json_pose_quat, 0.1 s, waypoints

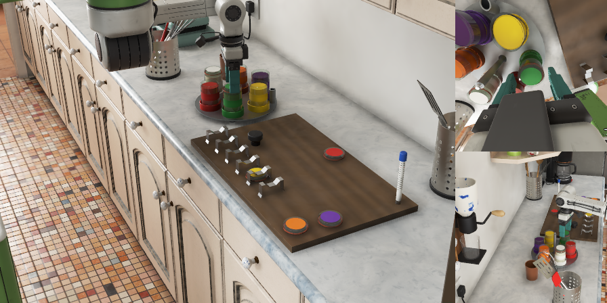R 716 259 1010, 0 0 -100, -29 -96 0, 69. Base. Camera -71 -1427 1824, 36 79 -49, 90 -43 -3
{"arm": {"position": [0.716, 0.259, 1.010], "rotation": [0.002, -0.989, 0.149, 0.001], "gripper": 0.069}, "base": [0.000, 0.000, 0.000]}

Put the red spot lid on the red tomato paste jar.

{"arm": {"position": [0.720, 0.246, 1.030], "rotation": [0.000, -0.989, 0.148, -0.004]}}
